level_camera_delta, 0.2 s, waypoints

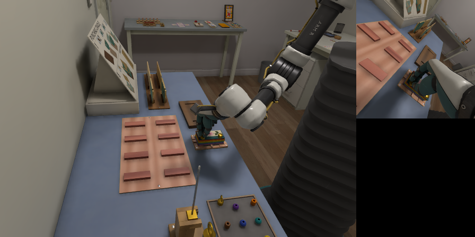R 116 491 623, -1 100 0, -33 0 94, 0, tips 11 41 122, 23 52 125, 6 57 124, -10 41 62, -21 40 56. Base. Camera 1310, 3 57 82, 100 -5 0

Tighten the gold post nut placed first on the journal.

R501505500500504500500t505500501i500502501m500499500r500500499l500500501 B500500500
